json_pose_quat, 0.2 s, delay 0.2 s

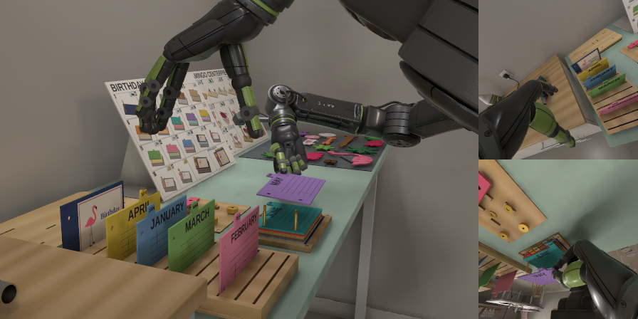R 454 -226 67, -24 96 -13, -16 -17 -97, 0, tips 14 40 124, 17 51 125, 6 45 63, -10 43 55, -22 42 51. L 457 239 240, 0 0 -100, -100 0 0, 96, tips 15 12 123, 21 -106 124, 4 -106 125, -13 -107 122, -28 -104 102. Base. Camera 261 763 331, 27 -93 -23, -96 -29 2
{"right": {"position": [0.454, -0.226, 0.067], "rotation": [0.644, -0.751, -0.019, 0.147], "gripper": 0.000, "thumb": [0.014, 0.040, 0.124], "index": [0.017, 0.051, 0.125], "middle": [0.006, 0.045, 0.063], "ring": [-0.010, 0.043, 0.055], "little": [-0.022, 0.042, 0.051]}, "left": {"position": [0.457, 0.239, 0.240], "rotation": [0.001, 0.707, -0.707, -0.001], "gripper": 0.096, "thumb": [0.015, 0.012, 0.123], "index": [0.021, -0.106, 0.124], "middle": [0.004, -0.106, 0.125], "ring": [-0.013, -0.107, 0.122], "little": [-0.028, -0.104, 0.102]}, "base": [0.000, 0.000, 0.000]}

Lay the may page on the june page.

{"right": {"position": [0.455, -0.225, 0.065], "rotation": [0.647, -0.747, -0.007, 0.154], "thumb": [0.020, 0.064, 0.113], "index": [0.022, 0.027, 0.113]}}
